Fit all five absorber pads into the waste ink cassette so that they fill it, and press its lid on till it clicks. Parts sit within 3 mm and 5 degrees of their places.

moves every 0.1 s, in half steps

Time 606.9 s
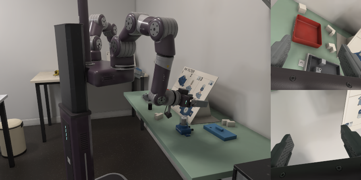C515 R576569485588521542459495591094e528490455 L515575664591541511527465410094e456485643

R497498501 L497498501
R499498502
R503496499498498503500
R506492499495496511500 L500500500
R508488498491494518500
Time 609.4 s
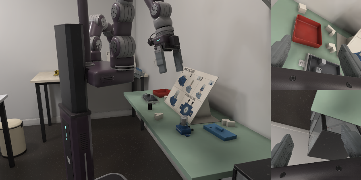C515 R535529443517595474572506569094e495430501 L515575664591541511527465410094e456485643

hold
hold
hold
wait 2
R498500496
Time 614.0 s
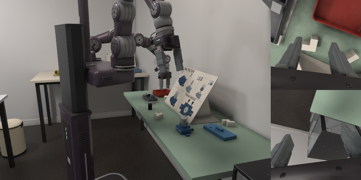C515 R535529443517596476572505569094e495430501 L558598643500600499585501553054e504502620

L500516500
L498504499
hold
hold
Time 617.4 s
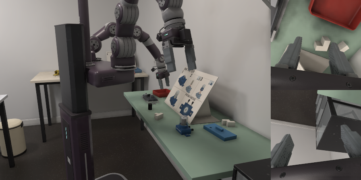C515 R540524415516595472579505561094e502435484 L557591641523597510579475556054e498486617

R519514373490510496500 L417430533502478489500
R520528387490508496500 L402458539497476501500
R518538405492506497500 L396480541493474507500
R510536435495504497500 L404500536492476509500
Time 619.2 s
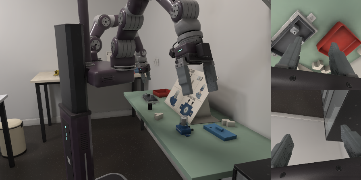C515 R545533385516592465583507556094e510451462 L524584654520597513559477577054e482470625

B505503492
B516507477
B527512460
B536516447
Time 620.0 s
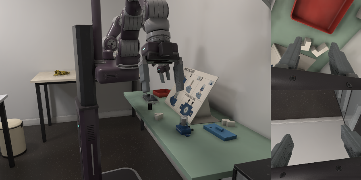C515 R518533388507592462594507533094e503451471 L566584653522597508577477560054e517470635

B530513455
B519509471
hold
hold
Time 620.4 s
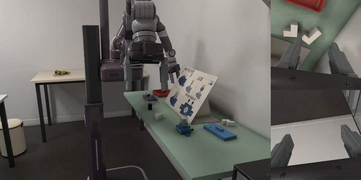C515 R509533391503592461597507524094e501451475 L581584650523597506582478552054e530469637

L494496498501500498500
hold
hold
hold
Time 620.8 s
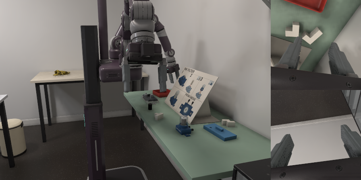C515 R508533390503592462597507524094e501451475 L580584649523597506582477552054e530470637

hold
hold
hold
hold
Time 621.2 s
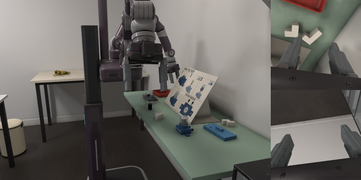C515 R508533390503592462597507524094e501451475 L580584650523597506582477552054e530470637

L488500500499500502500
L477504495500500504500
L468524491496500514500
L463544491492500523500
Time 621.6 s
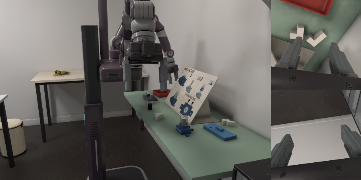C515 R508533390503592462597507524094e501451475 L576586648519598505583482552054e530470637

L469558492492500528500
L479558496493500526500
L488544500496500517500
L493528500498500506500
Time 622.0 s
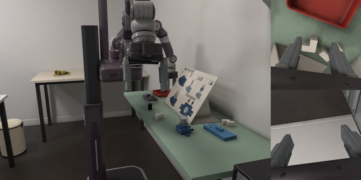C515 R508533390503592462597507524094e501451475 L571598647501600500585499553054e536480638

L496512500499500502500
hold
hold
hold
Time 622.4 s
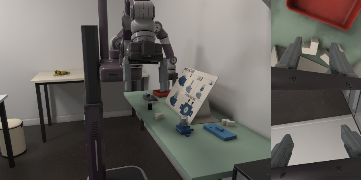C515 R508533390503592462597507524094e501451475 L571599647500600500585500553054e537482638

L505510492500500500495
L511524483500498500500
L510538485500498500495
L506548490499498497495
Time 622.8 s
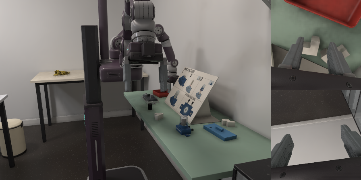C515 R508533390503592462597507524094e501451475 L573606644499600500584500554044e539486637

L502544497499498497495
L500530500500500500495
L497514501500500500495
L497504501
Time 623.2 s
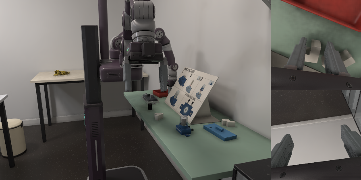C515 R508533390503592462597507524094e501451475 L573612643499600500584500554037e541493637

hold
L499498502500500500495
hold
L499500502498500499496
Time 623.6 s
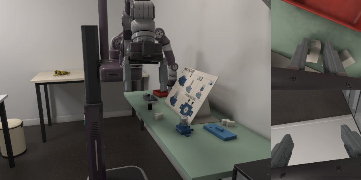C515 R508533390503592462597507524094e501451475 L573612643500600500584500554028e541493637

hold
hold
hold
L499498502500500500495
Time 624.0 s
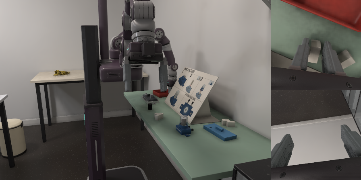C515 R508533390503592462597507524094e501451475 L573612643500600499584500554023e541493637

hold
L499498502501500498495
hold
L497500501500500500495
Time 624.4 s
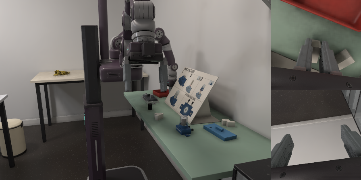C515 R508533390503592462597507524094e501451475 L573612643501600500584500554018e541492637

L497500501
hold
hold
L499484502
L496468502
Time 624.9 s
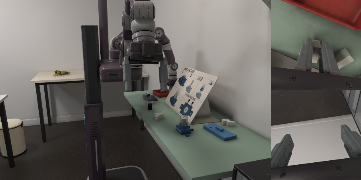C515 R508533390503592462597507524094e501451475 L573609643501600500584500554018e541491637

L481450500500502496500
L462436497503506492500
L433436486501514498500
L409448471500520504500
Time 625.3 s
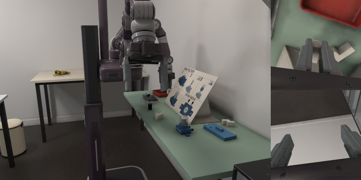C515 R508533390503592461597507524094e501451475 L563597641504600501588496548018e534478635

L399470457500526504500
L397488449500530504500
L407502453498528503500
L420508461499522502500
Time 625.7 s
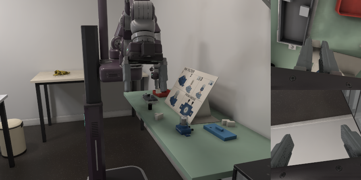C515 R508533390503592462597507524094e501451475 L542595631502600500595498530018e527469630

L442512475500514504500
L465512487
L483508496498502503500
L494502498499502502500
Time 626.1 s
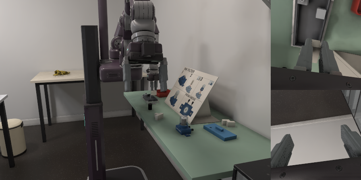C515 R508533390503592462597507524094e501451475 L536597628500600500597500525018e526470628

L499500502
hold
hold
hold
L499502502
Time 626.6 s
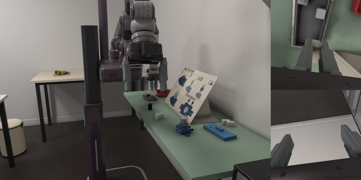C515 R508533390503592462597507524094e501451475 L536597628500600500597500525018e525471628

L500506500498498499500
L500510500
L499510502
L498510503
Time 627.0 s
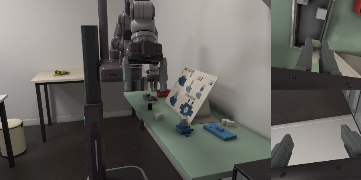C515 R508533390503592462597507524094e501451475 L536599628500600499597500526018e523473628

L501510503498498499500
L501510503
L499510502
L499510502
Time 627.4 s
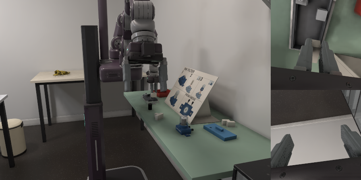C515 R508533390503592462597507524094e501451475 L536602628500600499596500527018e522475628

L499510502
L499510502
L499510502
L499512502
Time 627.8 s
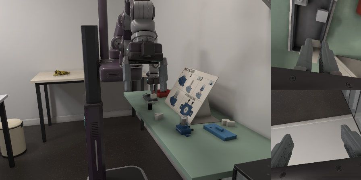C515 R508533390503592462597507524094e501451475 L536604628501600499596500527018e522478628

L499512502
L499510502
L501508503
L499510502
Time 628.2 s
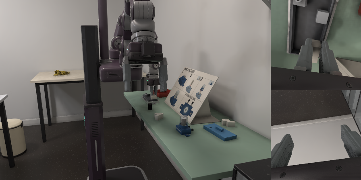C515 R508533390503592462597507524094e501451475 L536606629500600499596500527018e523480628

L499512502
L499510502
L499510502
L500508500500500500510
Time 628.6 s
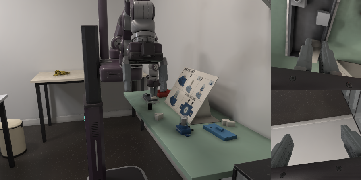C515 R508533390503592462597507524094e501451475 L536609628500600499596500527020e523483628

L500502500500500500505
hold
hold
hold
hold
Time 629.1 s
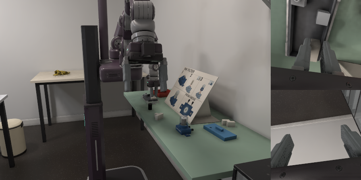C515 R508533390503592462597507524094e501451475 L536609628500600499596500527023e523483628

L499482502
L503462507500498500540
L524442522500480496540
L546432539501458491540
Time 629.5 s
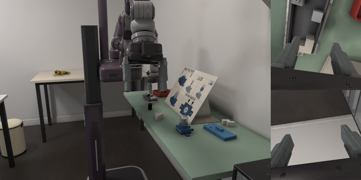C515 R508533390503592462597507524094e501451475 L539599631503600499593497537071e523476629

L569440556499436497532
L584458570497420505500
L597480576497412498500
L605496574500412486500
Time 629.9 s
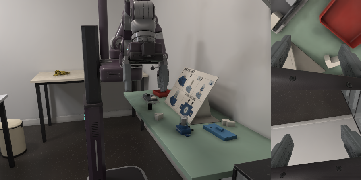C515 R508533390503592462597507524094e501451475 L559592645505600500556497583094e529470637

L611516561500416481500
L613528546498424485500
L603532513496446502500
L587530482494468517500
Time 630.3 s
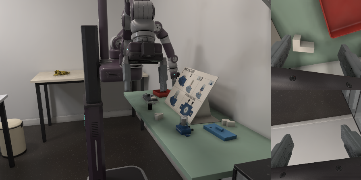C515 R508533390503592462597507524094e501451475 L581598651506600502512497599094e537481640

L562518473495488516500
L538504477496500510500
L517498487
hold
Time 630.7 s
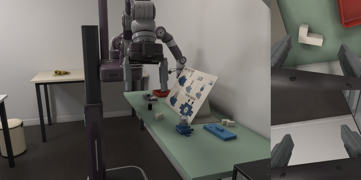C515 R508533390503592462597507524094e501451475 L588600647499600500509500600094e544490637

hold
hold
hold
L508504495500500500495
L515510491
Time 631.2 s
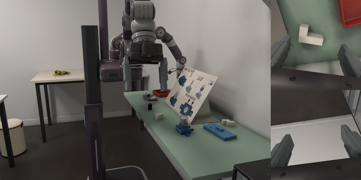C515 R508533390503592462597507524094e501451475 L589600647500600500509500600090e544491637

L520522487500498500495
L520534487499498497500
L513540491499498497495
L506538499
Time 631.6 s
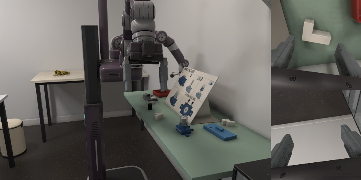C515 R508533390503592462597507524094e501451475 L593607644500600500508500600080e546499635

L499530502500500500497
L497520501
L499508502
L499502502
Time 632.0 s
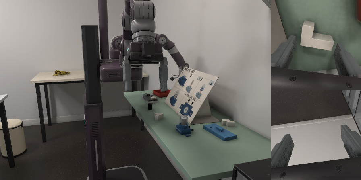C515 R508533390503592462597507524094e501451475 L593612644499600500508500600077e547504635

hold
L497498501501500498495
hold
L497498501500500500496
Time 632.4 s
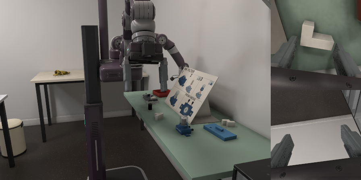C515 R508533390503592462597507524094e501451475 L594612644500600500508500600072e547503635

hold
L499500502498500499495
hold
L497498501500500500495
